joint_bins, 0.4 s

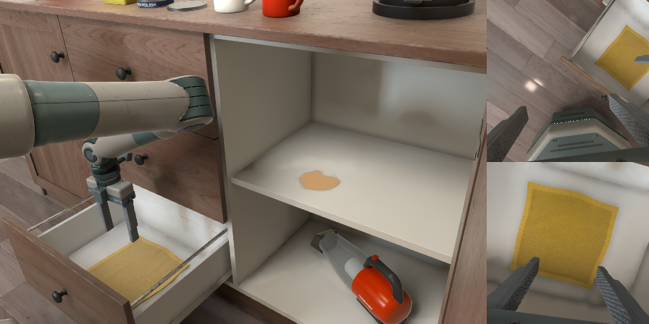R joints 69 53 -105 103 69 -63 96, 516 -331 175, -1 0 -100, -63 -77 0, 90. L joints 92 16 -82 106 94 -97 91, 522 -12 509, 0 0 -100, 0 -100 0, 128. Torso joints 297. Camera -490 -606 912, 87 -7 -49, -11 -99 -6

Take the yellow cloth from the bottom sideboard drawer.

103 104 126 79 123 155 127 179 128 128 128 128 128 128 128 255 129
